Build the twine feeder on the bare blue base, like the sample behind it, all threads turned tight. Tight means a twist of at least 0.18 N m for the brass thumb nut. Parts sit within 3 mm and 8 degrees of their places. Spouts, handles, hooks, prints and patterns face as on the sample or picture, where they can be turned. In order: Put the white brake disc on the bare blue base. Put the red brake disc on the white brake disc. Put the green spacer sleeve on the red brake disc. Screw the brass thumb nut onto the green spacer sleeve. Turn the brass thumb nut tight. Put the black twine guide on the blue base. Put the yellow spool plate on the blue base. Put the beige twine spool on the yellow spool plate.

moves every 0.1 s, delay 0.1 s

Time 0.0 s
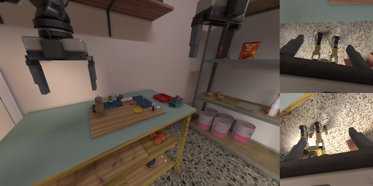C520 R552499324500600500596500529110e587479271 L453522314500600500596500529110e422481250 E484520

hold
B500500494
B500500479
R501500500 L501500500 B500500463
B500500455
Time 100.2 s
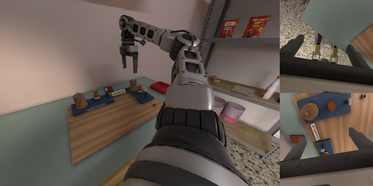C530 R486539385500600501559501419110e542507345 L405518248500600500542500591110e432478183 E435530

R500501500
hold
hold
hold
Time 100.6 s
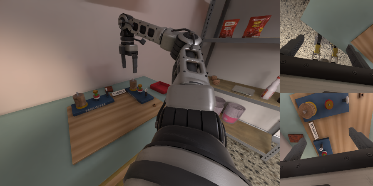C530 R486539384500600500559500419110e542507345 L405518248500600500542500591110e432478183 E435530

hold
hold
hold
hold
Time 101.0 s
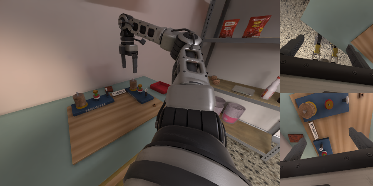C530 R486539384500600500559500419110e542507345 L405518248500600500542500591110e432478183 E435530

hold
hold
hold
hold
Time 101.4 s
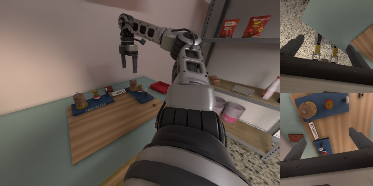C530 R486539384500600500559500419110e542507345 L405518248500600500542500591110e432478183 E435530

done
